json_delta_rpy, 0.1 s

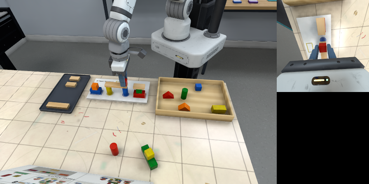R 529 81 94, -1 0 -100, 79 61 -1, 29. Base. Camera 847 526 566, -47 -53 -71, -72 70 -4

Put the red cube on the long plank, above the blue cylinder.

{"arm": {"position": {"x": -0.3, "y": -0.3, "z": -0.4}, "grip": 0.33}}
